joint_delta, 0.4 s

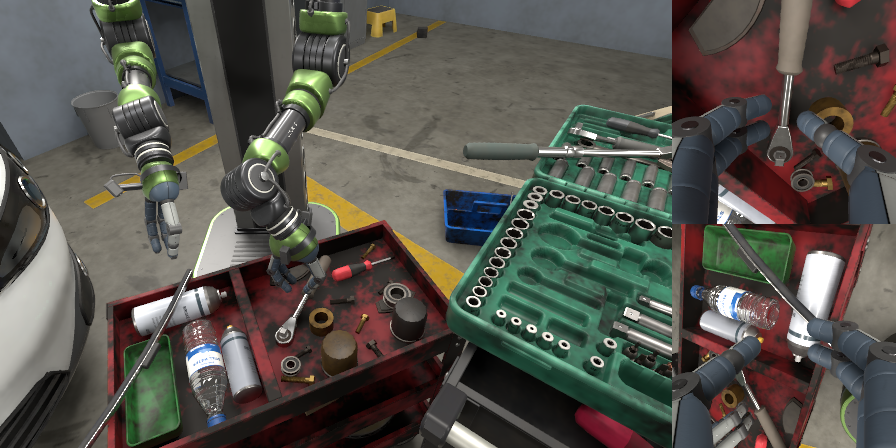R joints -21 -20 107 12 -24 148, 465 -85 700, 47 1 -88, -69 -62 -37, 37, tips 0 -28 145, 12 27 146, -12 27 146. L joints -21 4 76 -40 -83 -84, 473 147 598, 0 0 -100, 36 93 0, 21, tips 0 19 146, 12 -18 147, -12 -18 146. Torso joints 547. Camera 990 221 1205, -75 0 -66, 1 100 -1

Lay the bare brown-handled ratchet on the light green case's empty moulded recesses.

R501501498503500497501t500500500i500500500m500500500 L501514442495534528499t500501500i500501500m500500500
